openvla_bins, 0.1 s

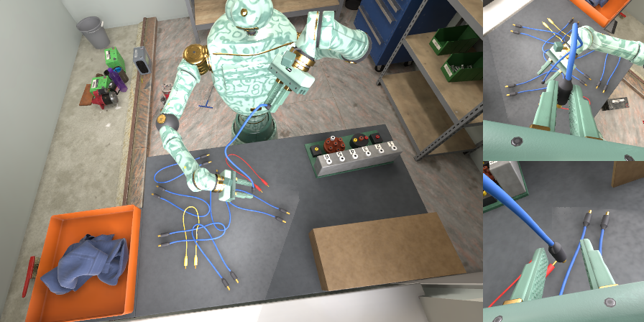R 31 116 953, 88 23 42, -2 89 -45, 40. L 81 -153 666, -47 71 52, -61 -69 39, 14. Base. Camera 1028, -7 -45 -89

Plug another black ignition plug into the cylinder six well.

130 127 132 129 126 129 92 128 128 128 128 128 128 0 128 128 128
